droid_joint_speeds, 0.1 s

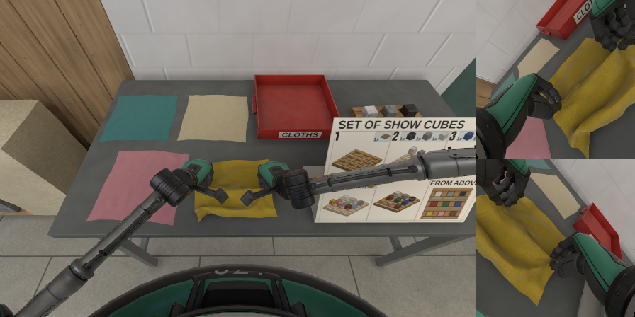R joints 72 40 -120 112 11 -54 95, 388 -82 30, 3 -1 -100, 96 26 2, 0, tips 15 42 123, 21 56 125, 4 56 124, -13 52 122, -28 54 110. L joints -1 27 -35 111 2 -58 30, 397 97 29, 5 0 -100, -97 25 -5, 0, tips 16 -42 123, 21 -57 125, 4 -57 125, -13 -52 122, -27 -54 109. Torso joints 392. Base. Head 0 54. Camera 79 0 620, 58 0 -82, 0 -100 0

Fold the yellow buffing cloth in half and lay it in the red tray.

[0.04, 0.03, 0.03, 0.08, 0.01, -0.06, -0.03, 1.00, 0.000, 0.000, 0.000, 0.000, 0.000, 0.000, 0.000, 0.000, 0.000, 0.000, 0.000, 0.000, 0.000, 0.000, 0.000, 0.01, 0.02, 0.02, 0.08, 0.03, -0.08, -0.01, 0.99, 0.000, 0.000, 0.000, 0.000, 0.000, 0.000, 0.000, 0.000, 0.000, 0.000, 0.000, 0.000, 0.000, 0.000, 0.000, 0.000, 0.000, 0.000, 0.00, 0.00, 0.00]
